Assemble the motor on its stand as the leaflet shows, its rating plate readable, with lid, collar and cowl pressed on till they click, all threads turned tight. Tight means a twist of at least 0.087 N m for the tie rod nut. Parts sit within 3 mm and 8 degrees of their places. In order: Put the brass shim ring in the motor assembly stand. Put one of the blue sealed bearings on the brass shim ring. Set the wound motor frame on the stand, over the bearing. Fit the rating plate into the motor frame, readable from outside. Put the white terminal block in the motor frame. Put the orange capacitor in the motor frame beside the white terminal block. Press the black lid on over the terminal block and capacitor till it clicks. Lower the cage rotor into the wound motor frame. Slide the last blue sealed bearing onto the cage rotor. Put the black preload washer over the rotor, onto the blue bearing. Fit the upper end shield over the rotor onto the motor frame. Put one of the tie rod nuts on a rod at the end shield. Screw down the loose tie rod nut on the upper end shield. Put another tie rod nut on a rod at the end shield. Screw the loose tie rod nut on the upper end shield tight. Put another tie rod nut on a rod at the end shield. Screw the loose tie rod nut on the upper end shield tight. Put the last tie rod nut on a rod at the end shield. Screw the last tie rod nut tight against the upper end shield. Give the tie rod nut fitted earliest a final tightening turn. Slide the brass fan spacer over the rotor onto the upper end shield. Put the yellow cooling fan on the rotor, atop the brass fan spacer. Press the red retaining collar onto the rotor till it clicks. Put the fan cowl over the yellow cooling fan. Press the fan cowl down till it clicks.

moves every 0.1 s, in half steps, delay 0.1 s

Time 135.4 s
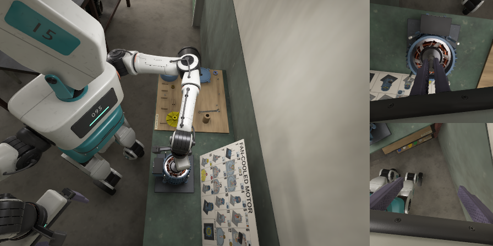C562 R431668252500600500449500414128e358616242 L513711310500600500474500596011e519640385

hold
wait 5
L500500500500500500510
hold
hold
hold
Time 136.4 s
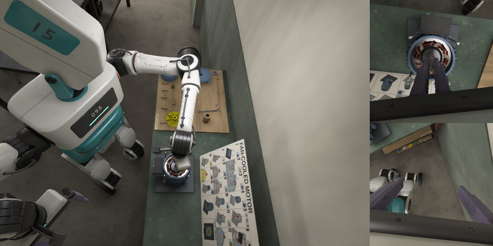C562 R430668252500600500449500414128e358616242 L513711310500600500474500596015e519640384

L498498502
L498486502500500498500
L500470504
L503450510500496500500
L509436521500490502500
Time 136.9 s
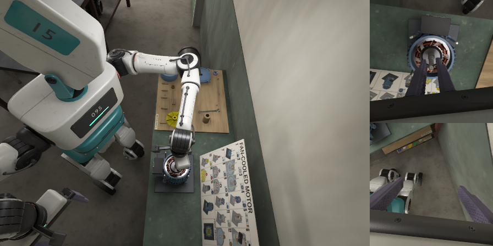C562 R431668252500600500449500414128e358616242 L513707310501600500474500596021e518638385

L517446545500478502500e501472548
L525470572500466504500e507482575
L533500599498454504500e511502603
L540524615498446504528e507516621
L543532621498442506500e499526626
